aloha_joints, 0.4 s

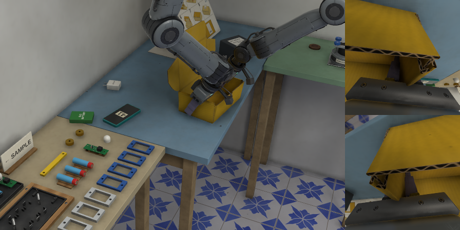R joints -18 10 -26 76 8 -29 2, 317 -160 25, 46 8 -88, -34 94 -9, 17. L joints 14 9 -99 65 25 -70 96, 236 50 25, 39 25 -89, -38 92 10, 18. Torso joints 774. Base. Camera -846 955 913, 67 -51 -54, -58 -81 4
[0.244, 0.164, -1.734, 1.126, 0.432, -1.214, 1.683, 0.19, -0.307, 0.181, -0.452, 1.328, 0.140, -0.503, 0.027, 0.18, 0.774, 0.000, 0.000, 0.000]

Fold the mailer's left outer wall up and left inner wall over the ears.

[0.238, 0.057, -1.739, 0.953, 0.421, -1.311, 1.666, 0.13, -0.283, 0.130, -0.521, 1.225, 0.346, -0.397, -0.060, 0.11, 0.771, 0.000, 0.000, 0.000]
